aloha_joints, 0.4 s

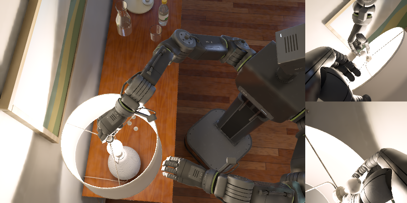R joints 124 26 -99 50 87 -64 26, 711 -222 690, 31 0 -95, 95 -1 31, 15, tips 11 21 105, 14 60 106, 6 38 63, -8 35 57, -18 34 50. L joints 110 20 -69 59 115 -58 -21, 617 -17 709, 25 -45 -86, -37 78 -51, 33, tips 13 -17 104, 17 -62 105, 3 -62 105, -11 -64 103, -23 -65 92. Torso joints 943. Camera 743 23 1554, -24 -27 -93, -76 65 1
[1.921, 0.345, -1.212, 1.023, 2.003, -1.016, -0.375, 0.41, 0.013, -0.017, 0.104, 0.017, -0.062, 0.105, 0.003, -0.062, 0.105, -0.011, -0.064, 0.103, -0.023, -0.065, 0.092, 2.169, 0.458, -1.735, 0.868, 1.513, -1.116, 0.454, 0.19, 0.011, 0.021, 0.105, 0.014, 0.060, 0.106, 0.006, 0.038, 0.063, -0.008, 0.035, 0.057, -0.018, 0.034, 0.050, 0.943]

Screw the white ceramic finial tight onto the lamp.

[1.921, 0.344, -1.212, 1.023, 2.003, -1.017, -0.375, 0.42, 0.013, -0.017, 0.104, 0.017, -0.062, 0.105, 0.003, -0.062, 0.105, -0.011, -0.064, 0.103, -0.023, -0.065, 0.092, 2.168, 0.459, -1.735, 0.869, 1.512, -1.116, 0.454, 0.02, 0.000, 0.031, 0.104, 0.024, 0.049, 0.105, 0.006, 0.038, 0.063, -0.008, 0.035, 0.056, -0.018, 0.034, 0.050, 0.943]
